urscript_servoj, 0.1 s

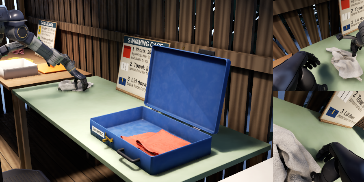R joints -19 54 -63 33 14 -80 104, 572 22 22, -3 3 -100, 70 -71 -4, 42, tips 15 18 124, 21 75 125, 4 75 125, -12 76 121, -28 78 110. L joints 83 44 -77 93 72 -64 -5, 489 294 167, 0 -42 -91, -99 13 -6, 60, tips 15 -9 124, 21 -84 125, 4 -84 125, -13 -85 122, -28 -87 109. Torso joints 690. Base. Camera -515 -2232 716, 55 79 -28, 82 -58 -1
servoj([-0.3374, 0.9460, -1.0970, 0.5819, 0.2403, -1.3886, 1.8129]) # right
rq_move(144) # right
set_thumb([0.015, 0.018, 0.124]) # right
set_index([0.021, 0.075, 0.125]) # right
set_middle([0.004, 0.075, 0.125]) # right
set_ring([-0.012, 0.076, 0.121]) # right
set_little([-0.028, 0.078, 0.110]) # right
servoj([1.4543, 0.7700, -1.3415, 1.6162, 1.2575, -1.1111, -0.0901]) # left
rq_move(97) # left
set_thumb([0.015, -0.009, 0.124]) # left
set_index([0.021, -0.084, 0.125]) # left
set_middle([0.004, -0.084, 0.125]) # left
set_ring([-0.013, -0.085, 0.122]) # left
set_little([-0.028, -0.087, 0.109]) # left
set_torso([0.690])
set_base([0.000, 0.000, 0.0000])

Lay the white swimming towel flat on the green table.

servoj([-0.3452, 0.9406, -1.0954, 0.5610, 0.2378, -1.3691, 1.8168]) # right
rq_move(143) # right
set_index([0.021, 0.076, 0.125]) # right
rq_move(96) # left
set_little([-0.027, -0.086, 0.109]) # left
set_base([0.000, 0.000, 0.0001])
